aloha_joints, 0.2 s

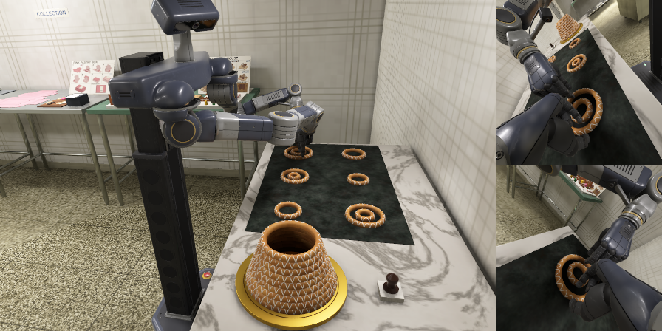R joints -32 80 -89 38 109 -54 -46, 382 323 37, 0 0 -100, -27 96 0, 13, tips 15 27 124, 15 67 126, 7 43 74, -10 40 66, -22 39 59. L joints 91 57 -67 82 91 -104 -85, 351 434 38, 0 0 -100, -28 96 0, 13, tips 15 -27 124, 15 -66 126, 6 -44 74, -10 -40 66, -21 -40 60. Torso joints 573. Base. Camera 461 -1017 617, -21 88 -43, 98 21 -5
[1.589, 0.989, -1.168, 1.427, 1.580, -1.818, -1.491, 0.14, 0.015, -0.027, 0.124, 0.015, -0.066, 0.126, 0.006, -0.044, 0.074, -0.010, -0.040, 0.066, -0.021, -0.040, 0.060, -0.550, 1.399, -1.560, 0.666, 1.907, -0.938, -0.801, 0.13, 0.015, 0.027, 0.124, 0.015, 0.067, 0.126, 0.007, 0.043, 0.074, -0.010, 0.040, 0.066, -0.022, 0.039, 0.059, 0.573, 0.000, 0.000, 0.000]

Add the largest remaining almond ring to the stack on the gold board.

[1.597, 0.975, -1.187, 1.412, 1.566, -1.802, -1.518, 0.06, 0.015, -0.032, 0.124, 0.016, -0.060, 0.126, 0.006, -0.044, 0.073, -0.010, -0.040, 0.066, -0.021, -0.040, 0.060, -0.554, 1.378, -1.558, 0.655, 1.902, -0.926, -0.817, 0.06, 0.015, 0.032, 0.124, 0.015, 0.062, 0.126, 0.007, 0.043, 0.073, -0.010, 0.040, 0.066, -0.021, 0.039, 0.059, 0.573, 0.000, 0.000, 0.000]
